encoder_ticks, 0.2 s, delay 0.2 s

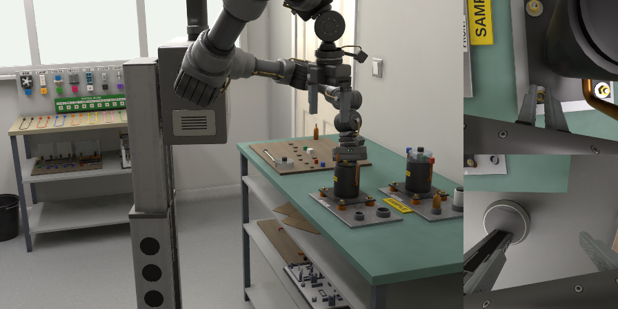R joints -28 139 49 131 -65 36 141, 389 -301 392, 0 0 -100, 50 -87 0, 110. L joints 77 33 -98 89 -57 0 56, 539 170 50, 1 -34 -94, -100 -4 0, 12. Torso joints 832. Base. Camera 202 -1598 666, -4 96 -28, 100 3 -3
1729,3633,2603,3536,1309,2456,3658,110,2919,2426,932,3066,1394,2046,2687,12,832,0,0,2048

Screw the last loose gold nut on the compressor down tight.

1730,3632,2603,3537,1309,2456,3658,110,2951,2383,885,2992,1371,2150,2470,0,832,0,0,2048
